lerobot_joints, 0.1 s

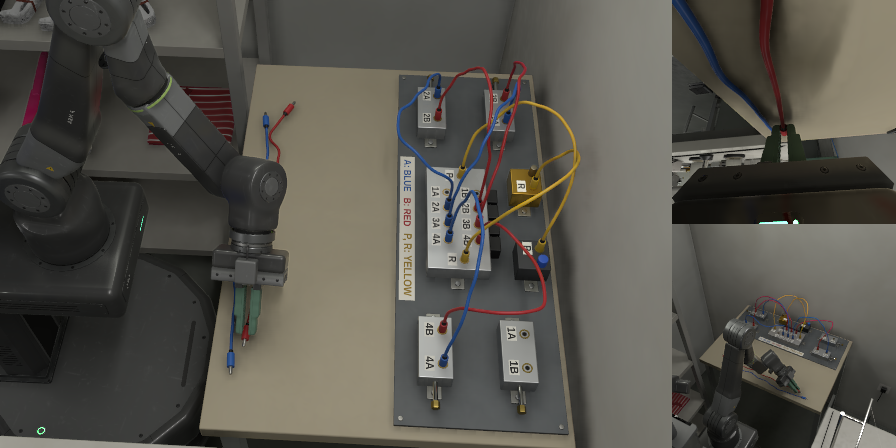R joints 6 33 119 -66 50 -38, 417 -223 824, -5 -70 -71, 100 -6 0, 9. Torso joints 329. Base. Camera 584 -811 1948, -3 57 -82, 100 5 0
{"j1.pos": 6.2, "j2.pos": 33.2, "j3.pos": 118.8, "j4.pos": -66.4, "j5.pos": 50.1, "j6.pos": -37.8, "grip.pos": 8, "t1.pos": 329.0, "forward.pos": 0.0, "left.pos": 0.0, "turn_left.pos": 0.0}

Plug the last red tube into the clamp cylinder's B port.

{"j1.pos": 6.8, "j2.pos": 28.8, "j3.pos": 114.1, "j4.pos": -54.8, "j5.pos": 52.4, "j6.pos": -49.6, "grip.pos": 0, "t1.pos": 329.1, "forward.pos": 0.0, "left.pos": -0.1, "turn_left.pos": 0.0}
